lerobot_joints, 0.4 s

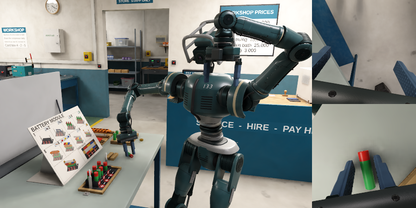R joints 46 79 -74 118 -96 57 -50, 337 -292 20, 3 32 -95, 100 -9 0, 34. L joints -8 138 44 99 -36 104 -141, 329 254 494, 0 0 -100, 0 100 0, 110. Torso joints 455. Base. Camera 1078 711 610, -67 -71 -23, -73 68 1
{"right_j1.pos": 45.7, "right_j2.pos": 78.6, "right_j3.pos": -74.3, "right_j4.pos": 117.7, "right_j5.pos": -96.1, "right_j6.pos": 57.0, "right_j7.pos": -49.7, "right_grip.pos": 31, "left_j1.pos": -8.1, "left_j2.pos": 138.0, "left_j3.pos": 43.6, "left_j4.pos": 98.9, "left_j5.pos": -36.4, "left_j6.pos": 103.6, "left_j7.pos": -141.1, "left_grip.pos": 100, "t1.pos": 455.2, "forward.pos": 0.0, "left.pos": 0.0, "turn_left.pos": 0.0}

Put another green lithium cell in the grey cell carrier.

{"right_j1.pos": 35.6, "right_j2.pos": 83.9, "right_j3.pos": -72.7, "right_j4.pos": 100.4, "right_j5.pos": -45.3, "right_j6.pos": 48.7, "right_j7.pos": -102.3, "right_grip.pos": 31, "left_j1.pos": -8.1, "left_j2.pos": 138.0, "left_j3.pos": 43.6, "left_j4.pos": 98.9, "left_j5.pos": -36.4, "left_j6.pos": 103.6, "left_j7.pos": -141.1, "left_grip.pos": 100, "t1.pos": 455.2, "forward.pos": -0.1, "left.pos": 0.0, "turn_left.pos": 0.0}
